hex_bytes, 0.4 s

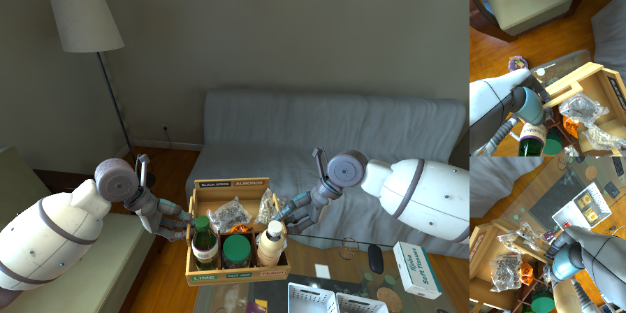R 136 538 412, -88 48 -9, 48 88 2, 4, tips 20 52 151, 29 75 154, 5 78 154. L -131 535 394, 88 47 7, 47 -88 4, 5, tips 22 -49 152, 31 -74 153, 6 -76 153. Base. Head 8 36. Camera 1541, 0 59 81, 100 0 0

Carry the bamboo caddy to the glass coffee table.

800800800800800800FFF800800800800800800800800800800800800800800800FF68008008008008008008008008008E976181F800800
